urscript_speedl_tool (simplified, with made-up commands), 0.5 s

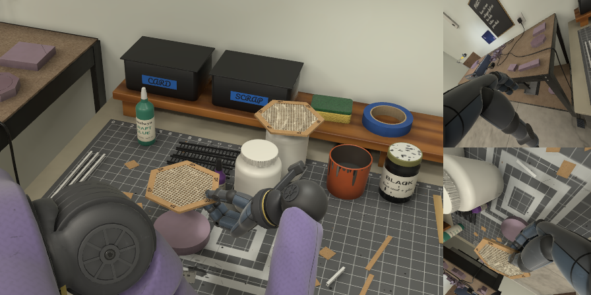R 1 685 795, -84 -3 54, -3 100 1, 0, tips 17 32 105, 26 47 106, 7 47 106. L -541 545 713, 0 100 0, 46 0 -89, 83, tips 17 11 104, 26 -92 107, 7 -92 107. Camera 1598, 1 58 81, 100 -2 0

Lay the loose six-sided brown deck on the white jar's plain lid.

right: speedl(in_tool([0.018, -0.030, -0.007, 0.00, 0.00, 0.00]), a=5)
right: rq_move(255)
right: set_thumb([0.000, 0.000, 0.000])
right: set_index([0.000, 0.000, 0.000])
right: set_middle([0.000, 0.000, 0.000])
left: speedl(in_tool([0.000, 0.000, 0.000, 0.00, 0.00, 0.00]), a=5)
left: rq_move(0)
left: set_thumb([0.000, 0.000, 0.000])
left: set_index([0.000, 0.000, 0.000])
left: set_middle([0.000, 0.000, 0.000])
